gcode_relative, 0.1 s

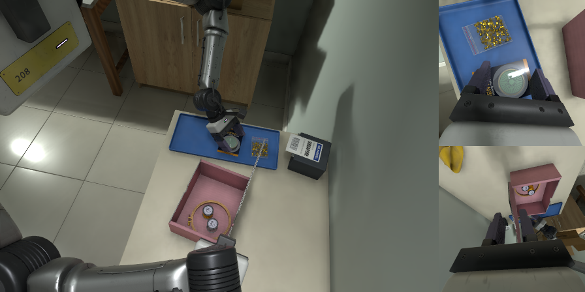R 644 -194 259, -2 34 -94, -100 -7 0, 30. L 518 220 36, 69 -14 -71, -21 -98 0, 74. Base. Camera 650 -309 856, -17 50 -85, 90 42 7

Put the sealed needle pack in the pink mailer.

T2 G91 G1 X0.0 Y-0.1 Z-0.7
